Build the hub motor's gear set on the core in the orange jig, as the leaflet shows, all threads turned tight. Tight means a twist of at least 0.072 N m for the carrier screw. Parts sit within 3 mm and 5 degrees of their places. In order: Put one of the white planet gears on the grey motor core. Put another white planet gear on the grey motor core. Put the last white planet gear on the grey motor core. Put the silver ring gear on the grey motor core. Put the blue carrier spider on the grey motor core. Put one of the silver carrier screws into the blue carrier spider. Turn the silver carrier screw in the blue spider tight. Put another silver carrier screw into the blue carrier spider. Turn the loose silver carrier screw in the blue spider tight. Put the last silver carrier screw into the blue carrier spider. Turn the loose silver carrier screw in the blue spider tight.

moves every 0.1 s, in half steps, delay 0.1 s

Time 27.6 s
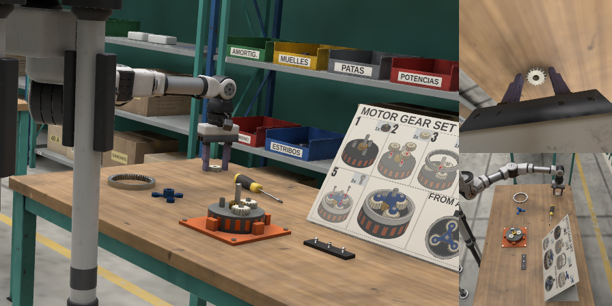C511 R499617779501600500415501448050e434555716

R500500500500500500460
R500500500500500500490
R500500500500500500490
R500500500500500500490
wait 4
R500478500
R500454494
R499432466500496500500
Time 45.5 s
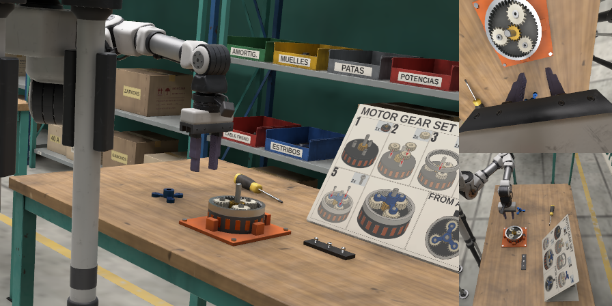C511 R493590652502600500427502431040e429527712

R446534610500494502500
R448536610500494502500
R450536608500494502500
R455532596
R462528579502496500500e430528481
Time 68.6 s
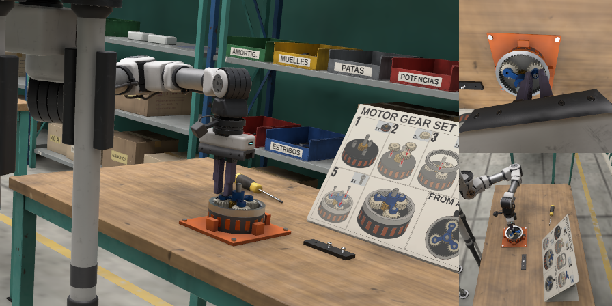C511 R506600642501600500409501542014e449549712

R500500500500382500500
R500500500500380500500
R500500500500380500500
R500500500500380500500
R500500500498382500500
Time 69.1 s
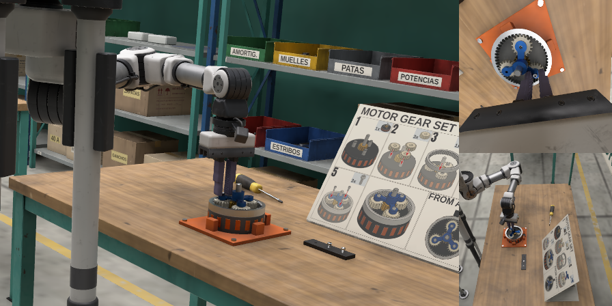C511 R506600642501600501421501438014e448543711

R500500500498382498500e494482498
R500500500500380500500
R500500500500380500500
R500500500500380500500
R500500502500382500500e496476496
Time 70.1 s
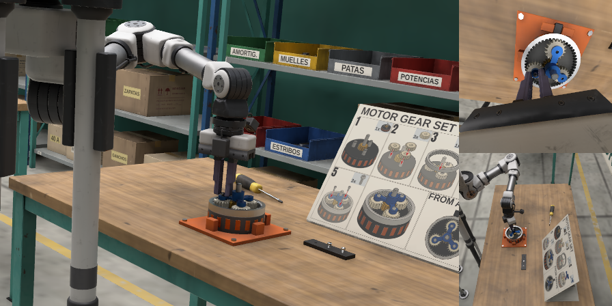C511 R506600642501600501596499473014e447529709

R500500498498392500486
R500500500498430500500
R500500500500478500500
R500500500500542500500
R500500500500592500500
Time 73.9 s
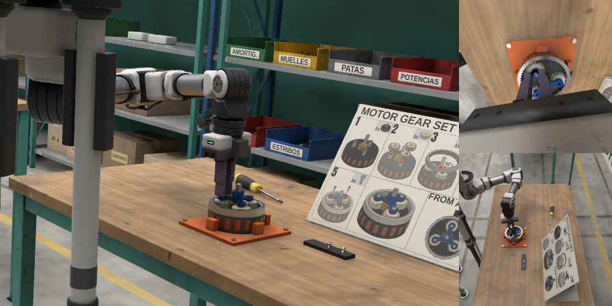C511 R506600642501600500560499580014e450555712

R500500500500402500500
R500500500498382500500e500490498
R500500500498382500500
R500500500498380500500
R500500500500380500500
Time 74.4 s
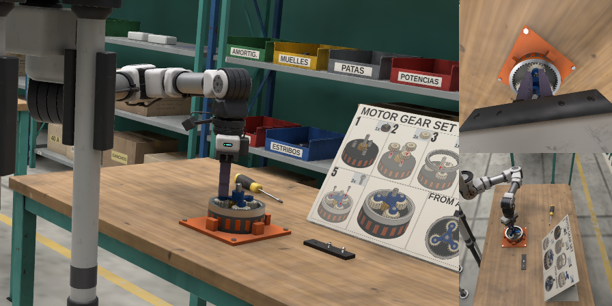C511 R506600642501600500486500599014e450553712

R498500500500380500500e498488500
R498500500500382500500
R500500500498382500500
R502498500498380500500
R500498500500380500500
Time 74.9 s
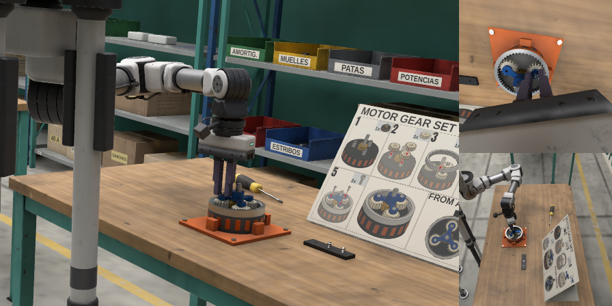C511 R506600642501600500405501532014e449548712

R500500500500380500500
R500500500498382500500e494484500
R500500500498382500500
R500500502500380500500
R500500502500380500500e496480498
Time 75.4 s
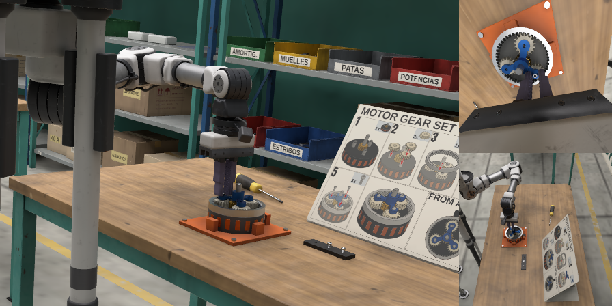C511 R506600642501600500428501430014e448543711

R500500500500380500500
R500500500500380500500
R500500500500382500500
R500500500500382500500e498478496
R500500500500380500500
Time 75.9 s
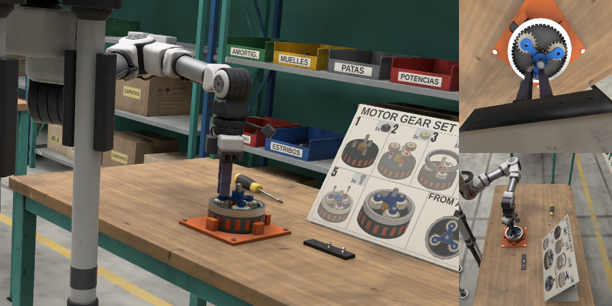C511 R506600642501600500530500405014e447536710

R500500500500380500500
R500500500500380498500
R500500500500382498500
R500500500498384500500e495474492
R500500500498392500486
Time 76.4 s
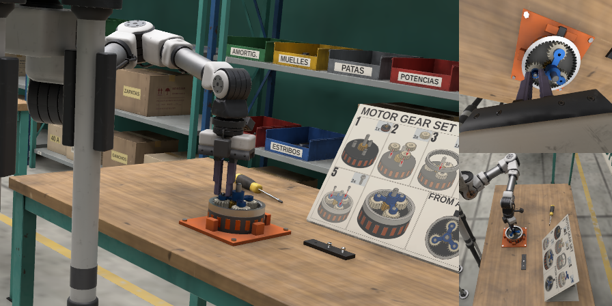C511 R506600642502600501599498484014e446528709

R500500500500430500500
R498498500500480500500
R500500500500542500500
R500500500500592500500
R500502500500616500500e505540512
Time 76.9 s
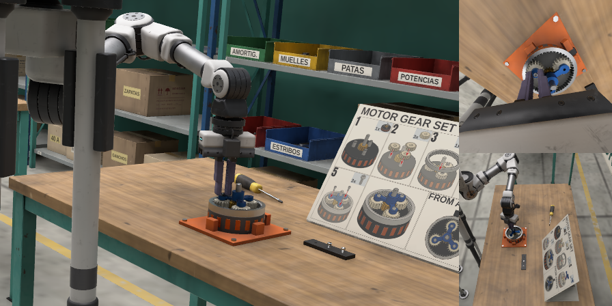C511 R506600642502600500597498523009e446525708

R500502500500620500500
R500502500502620500500
R500502500502620500500
R500502500500618500500
R500502498500618500500e504534506
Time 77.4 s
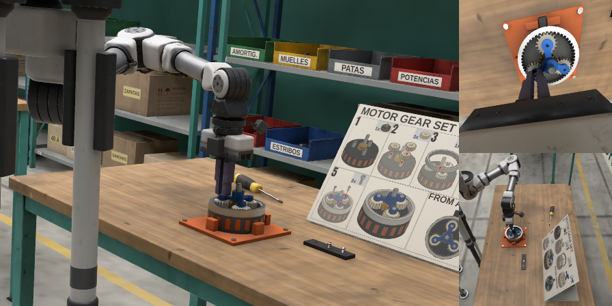C511 R506600642501600501565499424008e447533710

R500502498500620500500
R500502498500620500500
R500502498500620500500
R500502498500620500500
R500502498500620500500
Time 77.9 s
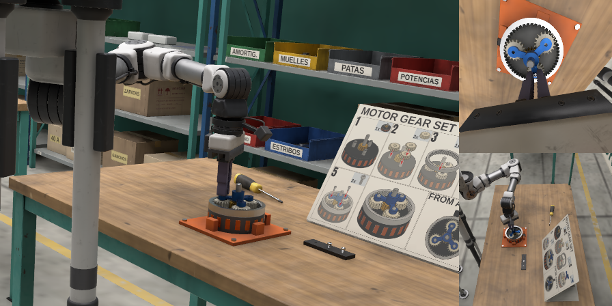C511 R506600642501600501463501407008e448540711

R500502498500620500500e504528502
R500502498500620500500
R500502498500618502500
R500502498500618502500
R500502498500620500500
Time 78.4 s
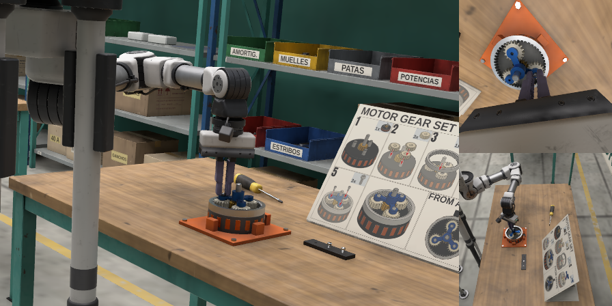C511 R506600642501600501400501491008e448546712

R500502498500620500500
R500500498500620500500e502526502
R500502498500620500500
R500502498500620500500
R500500498500620500500
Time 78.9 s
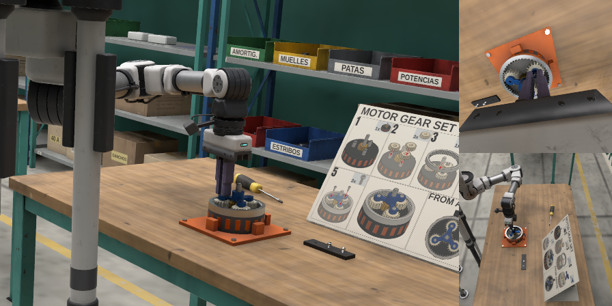C511 R506600642502600500447501585008e449552712

R500500498500618500500
R500500498502616500500
R500502498502608500510
R500500498500570500506
R500500498500530500500
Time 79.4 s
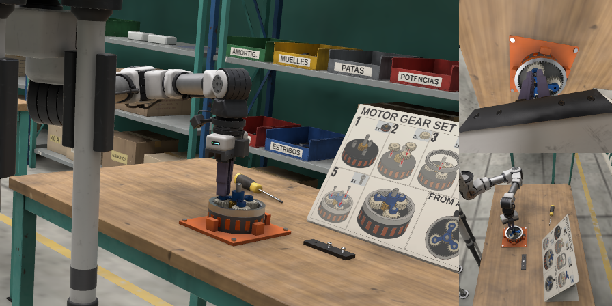C511 R506600642502600501549499587008e450555712

hold
hold
hold
hold
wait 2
R500500500500452500500e500502500
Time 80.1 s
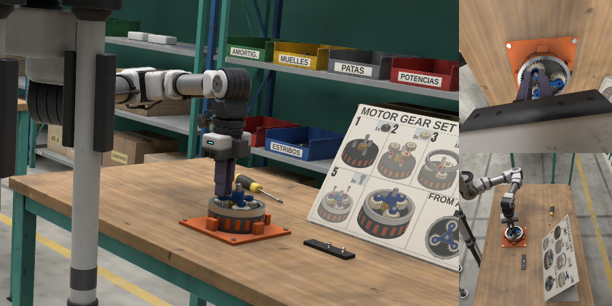C511 R506600642502600500560499580014e450555712

R500502500498402500500
R500502500498382500500
R500500502500380500500
R500498500500380500500
R500500500498380500500
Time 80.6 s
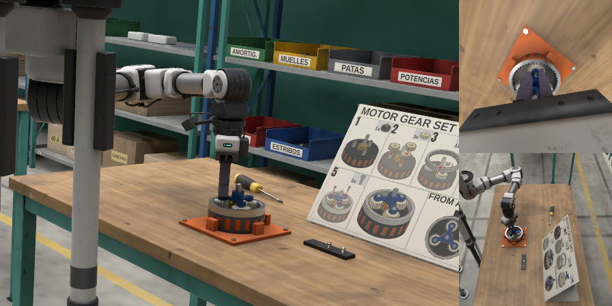C511 R506600642502600501485500599014e449553712

R500500500498382500500e500490498
R500500500498382500500
R500500500498380500500
R498500500500380500500
R500500500500380500500
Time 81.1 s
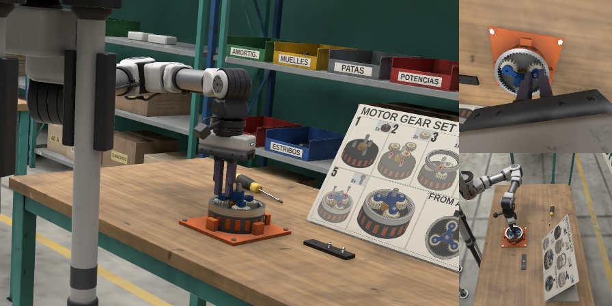C511 R506600642501600500405501532014e449549712

R500500500498382500500e498486498
R500500500498382500500
R500500500500380500500
R500500500500380500500
R500500500500382500500
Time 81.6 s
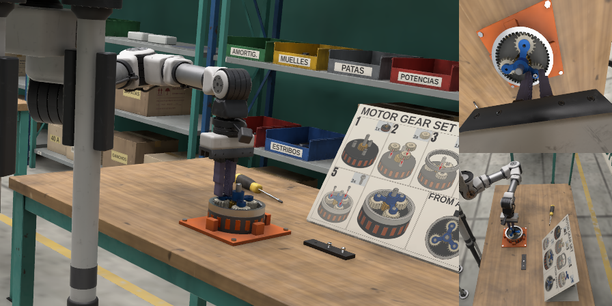C511 R506600642501600500429501430014e448543712

R500500500498382500500e496482498
R500500500498380500500
R500500500500380500500
R500500500500380500500e496476496
R500500500500380500500
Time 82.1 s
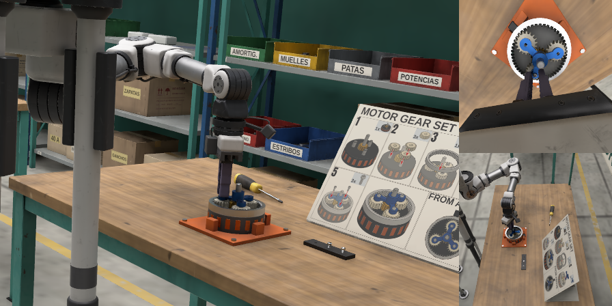C511 R506600642501600500530500405014e447536711

R500500502500382500500
R500498500500382500500
R498500500500380500500e496472494
R500500500500382500500
R500500500498392500486
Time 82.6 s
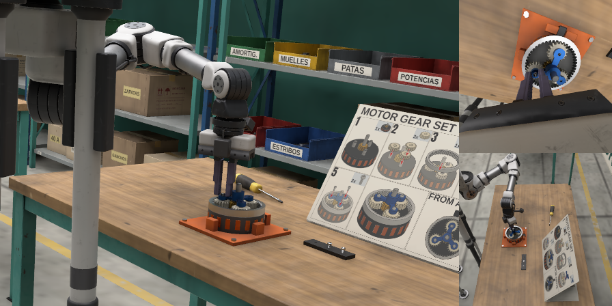C511 R506600642501600500599499484014e446529709

R500500500500430500500
R500500500500480500500
R500500500500544500500
R500500500500592500500
R500500500500614500500e505538510
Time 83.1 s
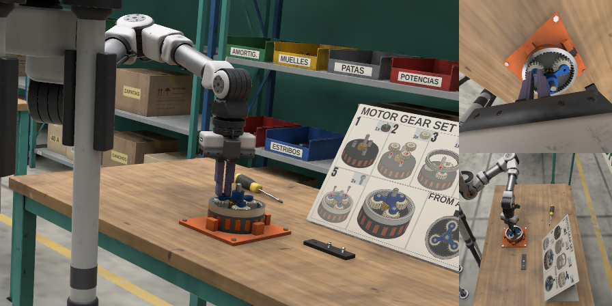C511 R506600642501600500597499522008e446526708

R500500500500620500500
R500500500500620500500
R500500500500620500500
R500500500500618500500
R500500498500618500500
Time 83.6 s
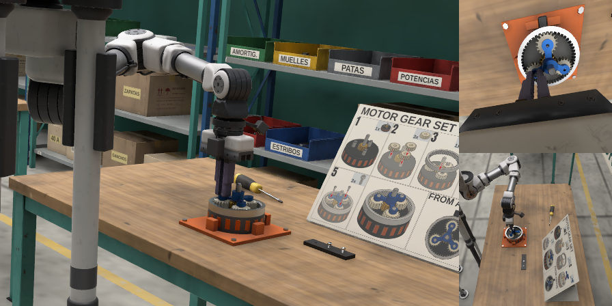C511 R506600642501600500565500424008e447534710

R500500498500620498500e504532504
R500500498500620498500
R500500500500620500500
R500500498500620500500
R500500498500618500500
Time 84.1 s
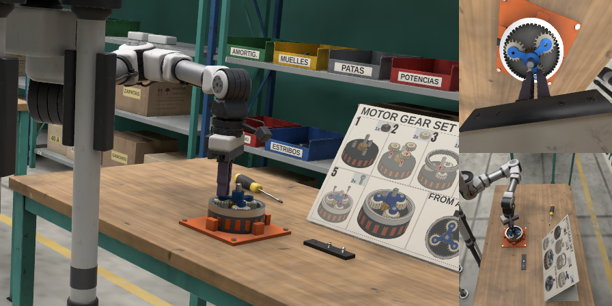C511 R506600642501600500462501407008e448541711

R500500498500618500500
R500500498500620500500e504528502
R500500498500620500500
R500500498500620500500
R500500498500620500500
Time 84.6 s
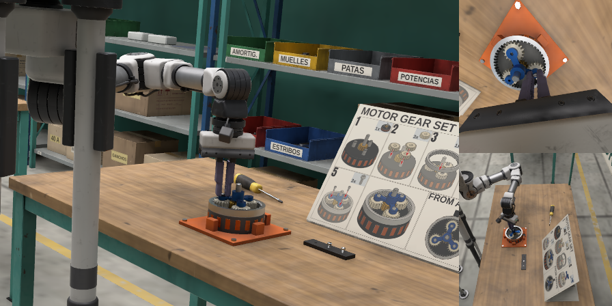C511 R506601642501600500400501492008e448547712

R500500498500620500500
R500500498500618500500
R500500498500618500500e504522500
R500500498502620500500
R500500498502620500500
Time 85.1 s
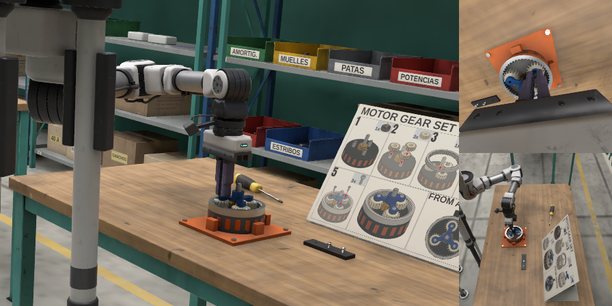C511 R506601642501600500447501585008e449552712

R500500498500620500500
R500500498500618500500
R500500498500608500510e504514498
R500500498500570500506
R500500498500528500500
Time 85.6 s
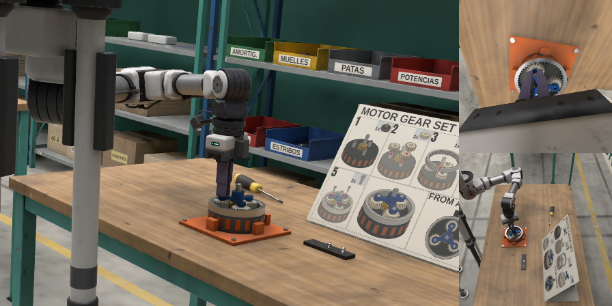C511 R506601642501600500549499587008e450555712

R500500498500506500500
hold
hold
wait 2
R500500500500454500500
R500500500500406500500
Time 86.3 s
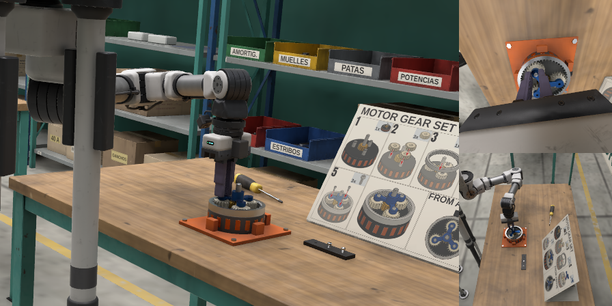C511 R506601642501600500560499580014e450556712

R500500500500386500500e500492500
R500500502500386500500
R500500502498386500500
R500500500498384500500
R500500498500384500500
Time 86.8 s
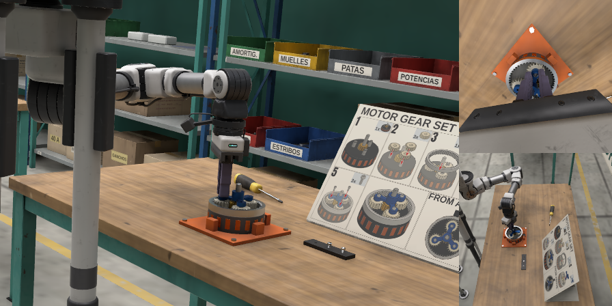C511 R506601642501600500468500595014e449553712

R500500500500386500500e498486500
R500500500500386500500
R500500500498386500500
R500500500498386500500e496488500
R500500500500386500500
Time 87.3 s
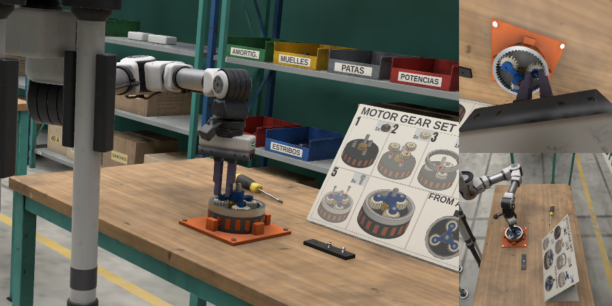C511 R506601642501600500402501519014e449548712

R500500500500386500500
R500500500500384500500
R500500500500384500500e496482500
R500500500500386500500
R500500500500386498500
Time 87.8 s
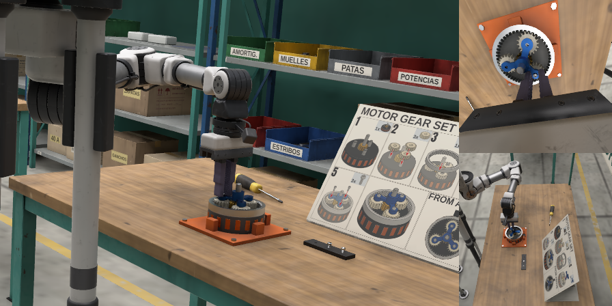C511 R506601642501600500436501423014e448543711

R500500500500386498500e494482500
R500500500498386500500
R500500500498384500500
R500500500500384500500
R500500500500386500500
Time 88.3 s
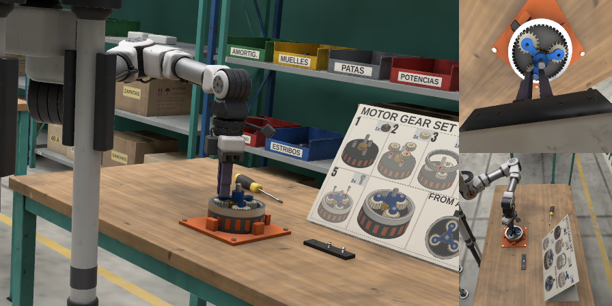C511 R506601642501600500535499407014e447537711

R500500500500388500500e498478496
R500500500498396500486
R500500500500434500500
R500500500500472500500
R500500500
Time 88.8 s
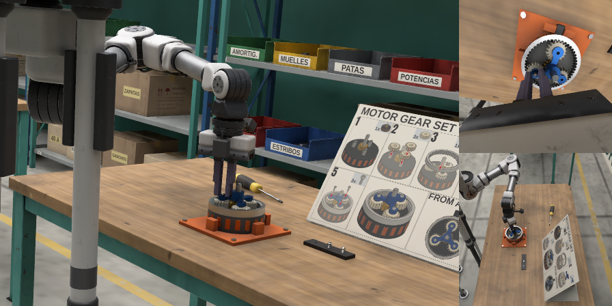C511 R506601642501600500596499470014e447531710

hold
hold
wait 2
R500500500500544500500
R500500500500588500500
R500500500502604500500
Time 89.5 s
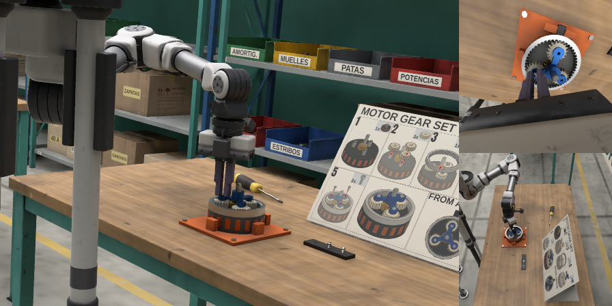C511 R506601642501600500592499462008e447532710

R500500500502604500500
R502500500500606500500e502528506
R502500500500606500500
R502500500500606500500
R502500500500606500500
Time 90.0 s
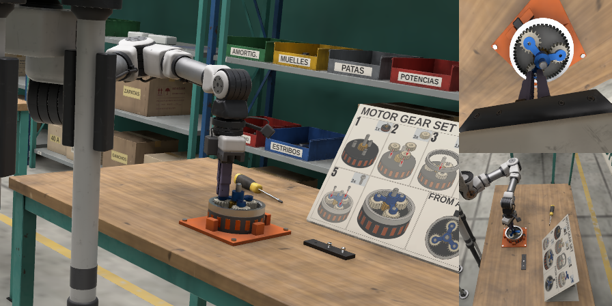C511 R506601642501600500521500402008e448538711

R502500500500606500500
R502500498500606498500
R502500498500606498500e500524504
R502500498500606500500
R502500498500606500500
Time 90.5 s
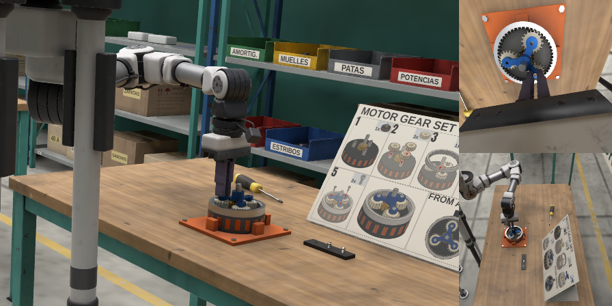C511 R506601642501600501431501428008e448543712

R500500498500606500500
R500500498500606500500e502522502
R500500498500602500500
R500500500500492500500
hold
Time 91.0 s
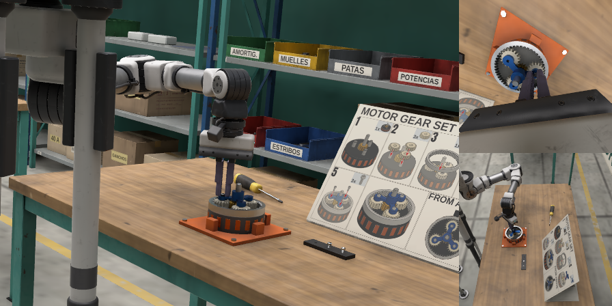C511 R506601642501600500401501516008e449548712

hold
R500500500500498500500
hold
R500500500500502500500
R500500500500534500500
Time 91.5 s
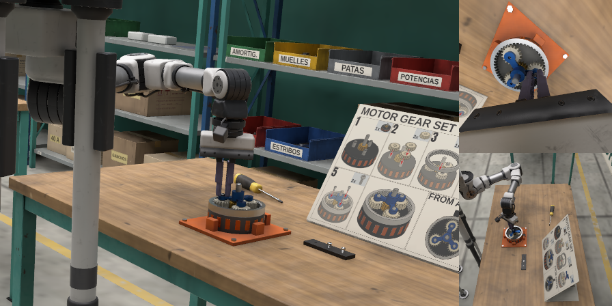C511 R506601642501600501400501494008e449547712

R500500500500576500500
R500500498500598500500
R500500498500604500500
R500500500502604500500
R502500500502604500500e502518502
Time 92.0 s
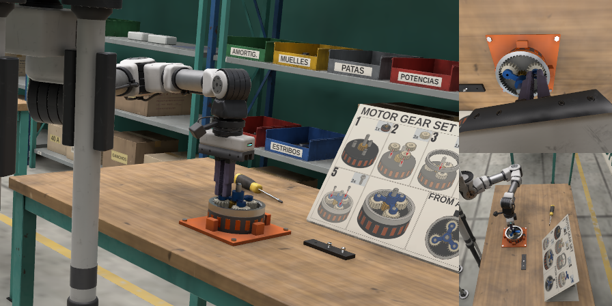C511 R506601642502600500422501563008e449550712

R502500500500602500500
R502500498500598500510
R500500498500570500505
R500500498500532500500
R500500498500508500500
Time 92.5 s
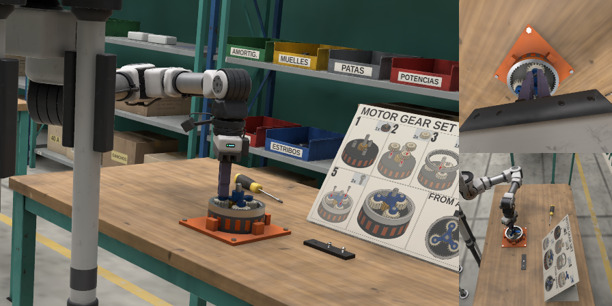C511 R506601642501600500489500599016e449553712

R500500500
R500500500500500500500
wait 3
R500480500
R502456500500496500505
R516438493500480500500
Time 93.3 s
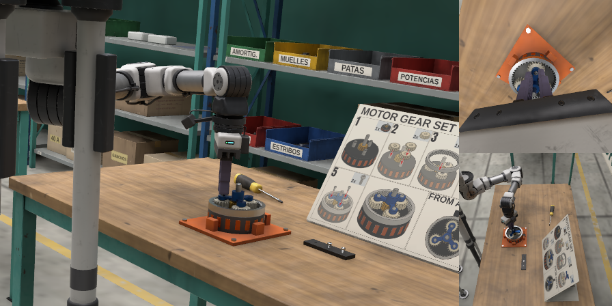C511 R506598642502600500490500599014e450552712

R529434486500460500500e527434484
R543454481500444500500e530420478
R549478478500436500500e536438473
R550498476500432500500
R552508476498432500500
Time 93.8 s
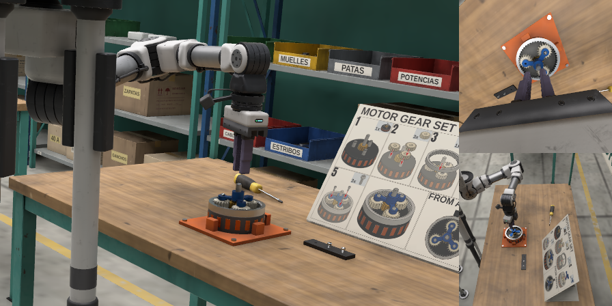C511 R516586638501600501448500585019e457537707

R550514476498432500500
R550516474500432498500
R550520474500432498500
R550522476500432498500e544508473
R550524476500430500500e546518472
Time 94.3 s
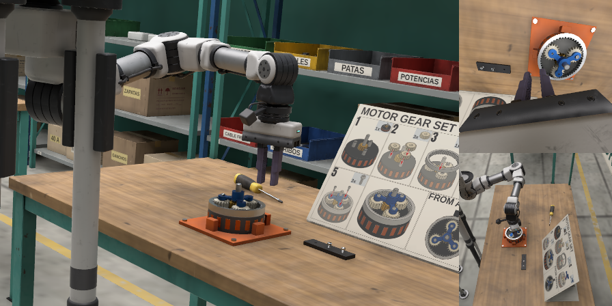C511 R530590631501600500407501538019e469533700

R550526476500430500500
R550526476500432498500
R550526476500432498500
R550528474500432498500
R550530474500432498500
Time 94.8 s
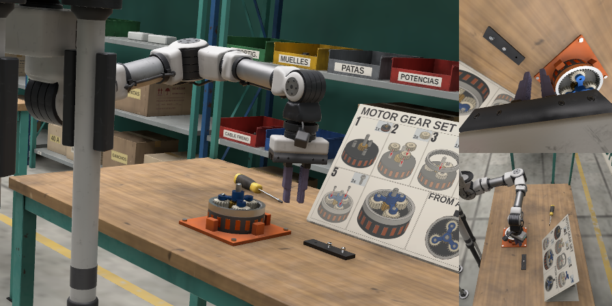C511 R543597625501600501403501475019e480535691

R550528476500432498500
R550528476498432498500
R548528476498434498500
R547526478500438500500
R537520481500452500500
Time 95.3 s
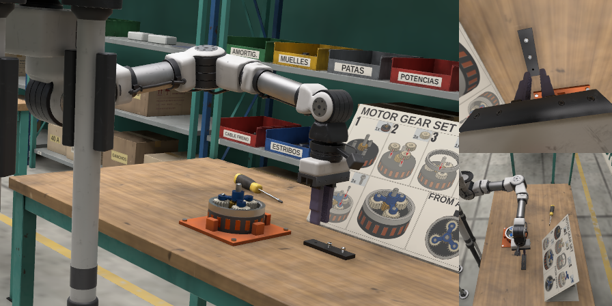C511 R557605618501600500436501423019e490538681

R525514486500466498500
R512506495500482498500
hold
R500500500
hold
R500502500
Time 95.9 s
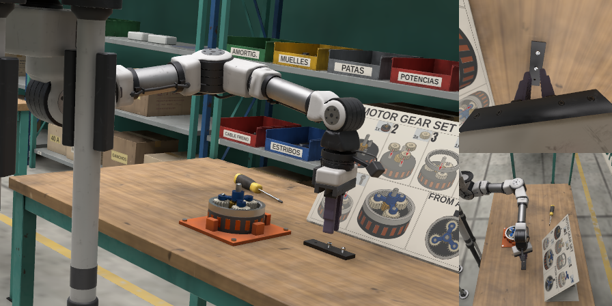C511 R561607616501600500454501411019e494539676

R500516500
R500530498498500502500
R500534498
R500528498498500500500
R500516498498500500500
